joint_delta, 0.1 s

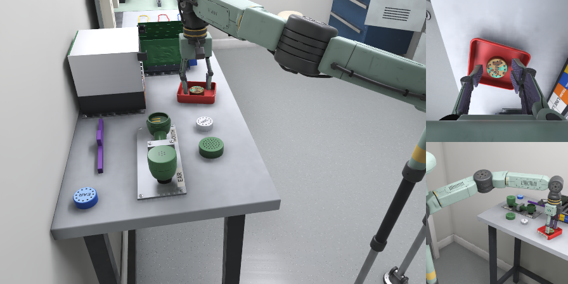R joints 35 105 103 50 70 90 -159, 561 -586 39, 0 0 -100, 96 -27 0, 57. Torso joints 618. Base. Camera 925 256 514, -36 -72 -60, -90 44 0

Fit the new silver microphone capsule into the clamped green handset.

R490526487502489525510503 B500500500
